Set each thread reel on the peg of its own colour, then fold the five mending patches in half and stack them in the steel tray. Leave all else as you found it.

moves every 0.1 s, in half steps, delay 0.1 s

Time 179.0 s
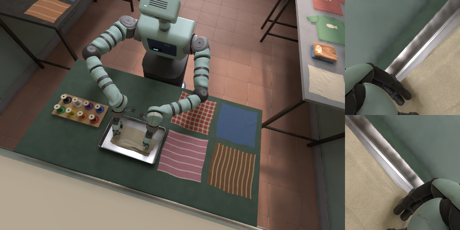C565 R442733331500600500471500404021t513522605i518554605m503556605e408671415 L484732315500600500528500596019t513477605i518446606m503444605e555695375

R498512500t501513496i500491497m500496498 L500516500t500499500i500502500m500501500
R500506502t500502500i500499500m500499500 Lt501490497i500506498m500504499
Rt500505499i500497499m500498500 L500498502t499507502i501495502m500500501
Rt501511497i499493498m500496499 L502496502m500500501
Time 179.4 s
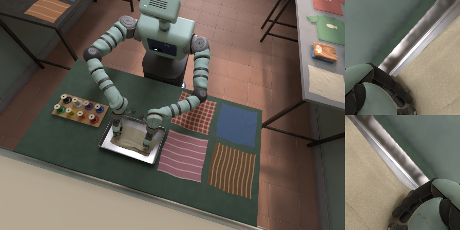C565 R442736331500600500471500404008t513530603i518549604m503552604e409673414 L484736314500600500528500596007t513468603i517452604m503447604e554697376

Rt500497501i500503501m500501501
Rm500502501 Lt500503501
Rt499492502 Li500499500
hold
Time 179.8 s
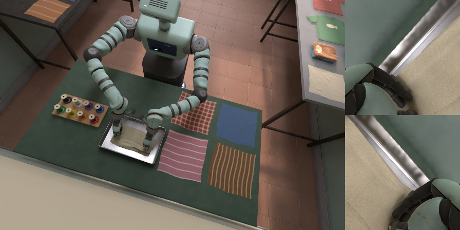C565 R442736331500600500471500404009t513530604i518550605m503552605e409673414 L484736314500600500528500596014t512474604i518448605m503447605e554697376

R500496500
hold
hold
hold
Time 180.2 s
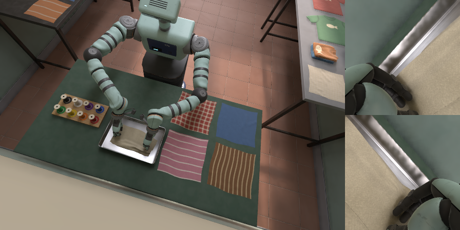C565 R442736330500600500471500404013t513527604i518553606m503553605e409673414 L484736314500600500528500596015t512474605i518448605m503447605e555697376

R501500504 L501498504
R501504504 L501502504
R500504502
L500496502
L500496502
